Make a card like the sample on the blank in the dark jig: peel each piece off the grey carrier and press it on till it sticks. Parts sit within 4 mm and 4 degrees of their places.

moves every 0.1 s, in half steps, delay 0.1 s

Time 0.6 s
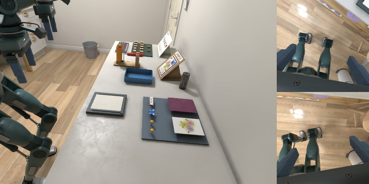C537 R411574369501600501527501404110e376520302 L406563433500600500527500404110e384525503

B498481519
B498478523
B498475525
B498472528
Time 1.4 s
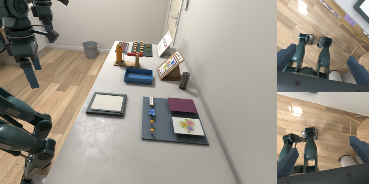C537 R422574363501600501540501409110e397520291 L408563426500600500541500409110e376525492

B497463539
B498461539
B498461539
B497461540
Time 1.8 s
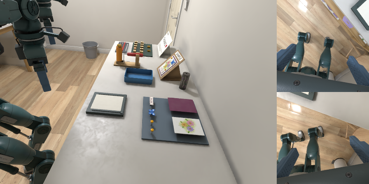C537 R432574359500600501551500414110e415520285 L410563420500600500551500414110e371525482

B497461540
B497461539
B498462538
B498464537
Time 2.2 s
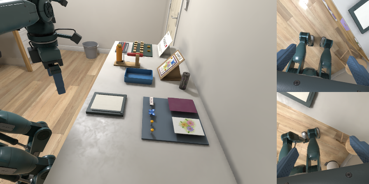C537 R442574356500600501560501420110e434520281 L413563414500600500561500421110e367525472

B498466535
B497468532
B497470530
B498473528
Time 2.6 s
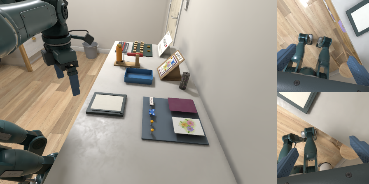C537 R451574355500600501569501427110e451520279 L417563409500600500569500427110e365525462

B499476525
B498479521
B498482518
B499485515
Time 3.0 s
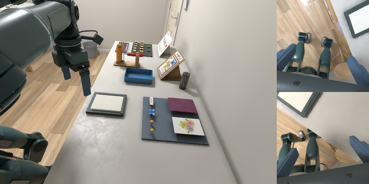C537 R458574355500600501574501433110e463520279 L419563407500600500574500433110e364525455

B499489511
B499493507
hold
hold
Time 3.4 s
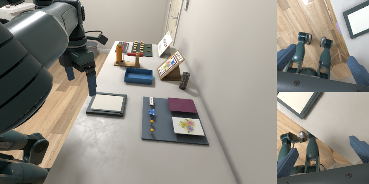C537 R461574355500600501576501435110e469520279 L421563405500600500576500435110e363525451

hold
hold
hold
hold
Re493486499
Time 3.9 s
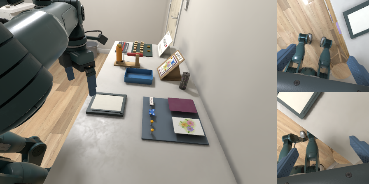C537 R461574355500600501576501435110e469520279 L421563405500600500576500436110e363525451

Re484474500
R501500499500502500460e484474497 L496500502
R506508490503512497460e490502484 L481500512e477488511
R513518482507522495460e498532469 L465500522e456480520
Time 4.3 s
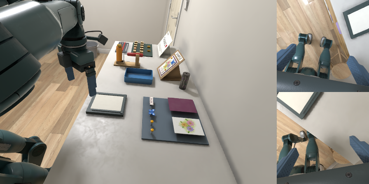C537 R461574354500600501576501435110e467516279 L420563405500600500576500435110e363525451

R520526475508528494460e498550460 L455500527e449488524
R525528474508530494460e499564459 L452500527e451498526
R528530474508530494460e499574462 L454500528
R535534478508536494460e486542464 L447498533
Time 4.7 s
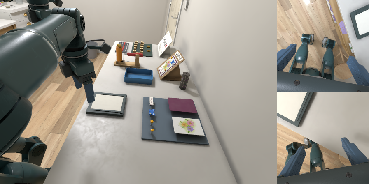C537 R465579350504600506562502422073e467526271 L412563410500600500576500436110e353522456

R546540482509546492460 L436498539
R553540491512552489500 L426500544
R560538505513554488500 L422500546
R560532516515554489500 L422500546e406514521
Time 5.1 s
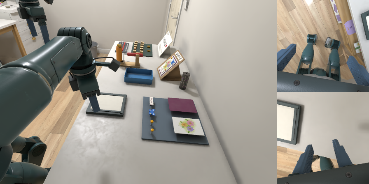C537 R475587346512599511534506406037e463530265 L398563419500600500576500436110e339525462

R551522524519554490500 L422500549e399500509
R541514526521552489500 L429500544e407500503
R536510526522552487500e519534509 L444500533e429508501
R542510534522548487500e529568518 L465500522e456510501
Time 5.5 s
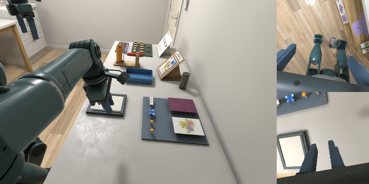C537 R486592350525595516496518402024e465534267 L382563429500600500576500436110e319526465

R552512544521542489500e540624533 L486500509e482504500
R561514549519538490500e538652550
R569516555519542490500e531648573
R576518565521546489500e525624592
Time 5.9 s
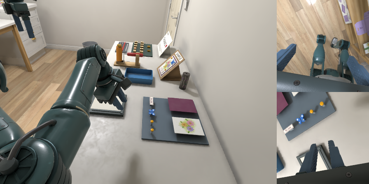C537 R497595359538590520467534412024e473557274 L378563431500600500576500435110e313528465

R580520573522550487500e520598598
R582520573522550487500
R582518570522550487500
R584520569522550487500e510532591
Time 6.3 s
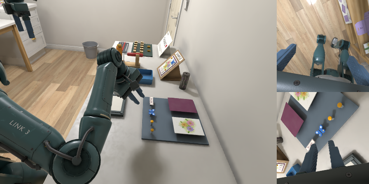C537 R513599373552584518442549435024e477579293 L378563431499600500576501436110e313527465

R584520569523550486500e514506587
R584520569523550486500e516488584
R582520567522550487500e514478587
R579518565522548487500e510472594
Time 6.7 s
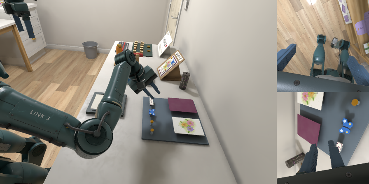C537 R531604388563577508428563469024e480582313 L378563431499600500576501436110e313528465

R567514554519540488500e505470582
R549510538514530491500e501474562
R530504521510516495500e499486537
R512500508504506498500e499494513
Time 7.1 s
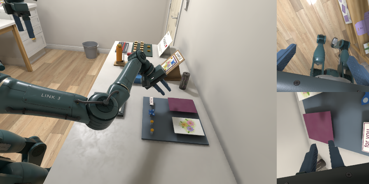C537 R545607400570571497429570500024e481577331 L378563431499600500576501436110e313527465

R503500500
hold
hold
hold
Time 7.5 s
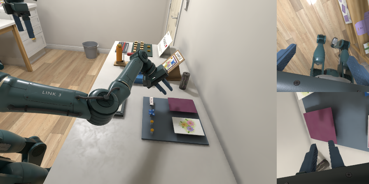C537 R546607401570571497429571503024e481576332 L378563431499600500576501436110e313527465

R501516490e504498490
R502532483e506494478
R503544476e507492474
R503546476e504498474
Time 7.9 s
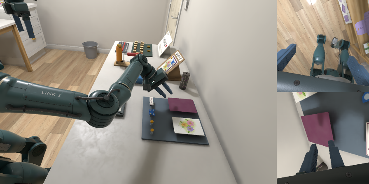C537 R547612398571571497429571503024e481575330 L378563431499600500576501436110e313527465

R503544484e501506487
R507538493
R513526498
R517516499e501496508
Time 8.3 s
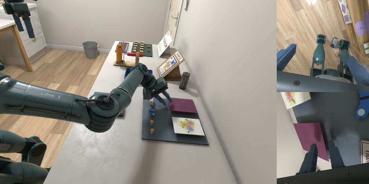C537 R548620395571571497429571503024e482576327 L378563431499600500576501436110e313527465

R520506499e503488508
R520498499e503488508
R514488499
R507484498
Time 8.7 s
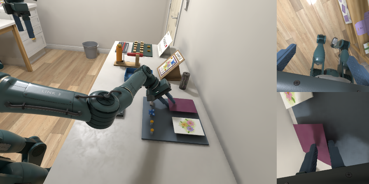C537 R552621395571571497429571503024e482574329 L378563431499600500576501436110e313527465

R504486498
hold
hold
hold
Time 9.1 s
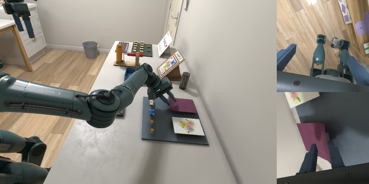C537 R553619395571571497429571503024e482573328 L378563431499600500576501436110e313527465

R500500500500500500476
hold
hold
hold
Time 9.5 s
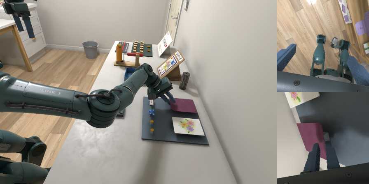C537 R553619395571571497429571503009e482573328 L378563431499600500576501436110e313527465

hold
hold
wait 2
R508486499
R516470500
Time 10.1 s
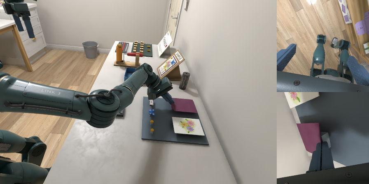C537 R553619395570571497429571504000e482573328 L378563431499600500576501436110e313527465

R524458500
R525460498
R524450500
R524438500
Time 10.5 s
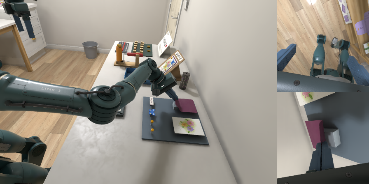C537 R557612395570571497429570504000e483570329 L378563431499600500576501436110e313527465

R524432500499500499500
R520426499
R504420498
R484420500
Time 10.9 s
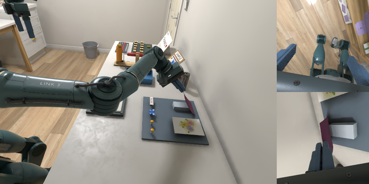C537 R561598394571571497429571503000e484564332 L378563431499600500576501436110e313527465

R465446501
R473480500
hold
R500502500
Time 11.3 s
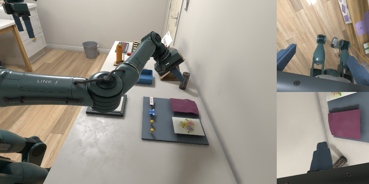C537 R556586394571571497430571503000e485560329 L378563431499600500576501436110e313527465

hold
R500500500500500500524
R499508501
R498522506
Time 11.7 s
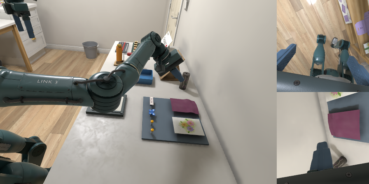C537 R556586394571571497429571503001e485560329 L378563431499600500576501436110e313527465

R492542512
R487560518
R484572521
R486574522
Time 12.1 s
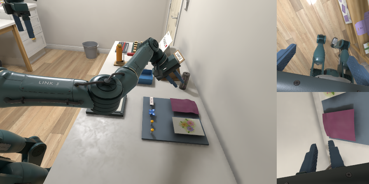C537 R555595397571571496429571503024e484563331 L378563431499600500576501436110e313527465

R488562516
R492544512
R495524506
R497510503
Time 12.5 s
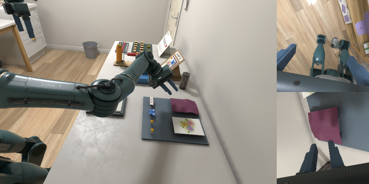C537 R552608400571571496430571503024e483569334 L378563431499600500576501436110e313527465

R499500501500498500500
hold
hold
R500508494
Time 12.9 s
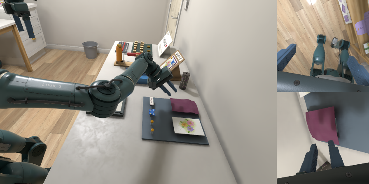C537 R552609401571571497430571503024e483569334 L378563431499600500576501436110e313527465

R495520485
R491534476
R491542474
R495542482
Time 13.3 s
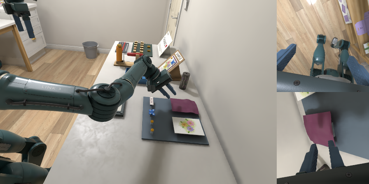C537 R551613398571570497430571503024e483571330 L378563431499600500576501436110e313527465

R501538490
R508528497
R515518498
R520508499
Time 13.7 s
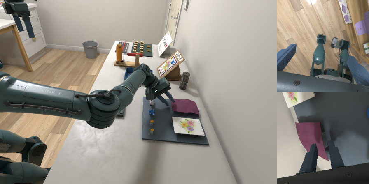C537 R551621395571570497430571503024e482574329 L378563431499600500576501436110e313527465

R520502499
R516492500
R510484501
R506484500
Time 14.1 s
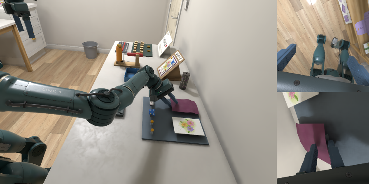C537 R555621395571570497430571503024e482574330 L378563431499600500576501436110e313527465

hold
hold
R499500501500500500476
hold
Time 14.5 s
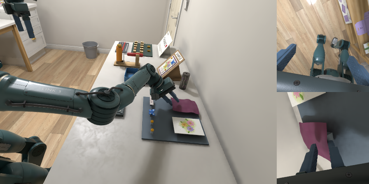C537 R556619395571571497430571503024e482573330 L378563431499600500576501436110e313527465

hold
hold
hold
hold
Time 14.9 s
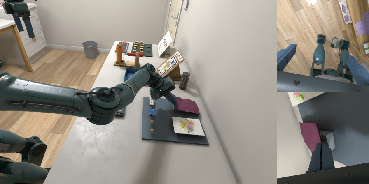C537 R556618395571570497430571503001e482573330 L378563431499600500576501436110e313527465

R501502499
R507490498
R514476499
R521462500
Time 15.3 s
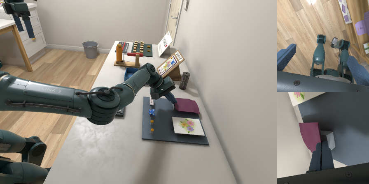C537 R556618395571571497429571503000e482572330 L378563431499600500576501436110e313527465

R518460500
R523454499
R525448498
R524440500
